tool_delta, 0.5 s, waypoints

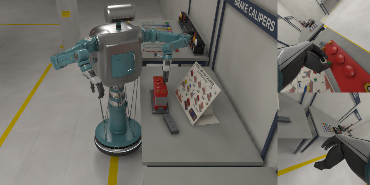R -224 756 1200, 0 100 0, 65 0 -76, 59, tips 15 10 125, 24 84 125, 6 84 125. L 198 881 1596, 0 100 0, -1 0 100, 15, tips 15 -33 124, 24 -63 126, 7 -62 125. Base. Camera 1074, 1 53 85, 100 -1 0

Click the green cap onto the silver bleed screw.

R500500500500500500499t500501500i500500500m500500500 L501500489500500500505t500503501i500499500m500498500 B500500500
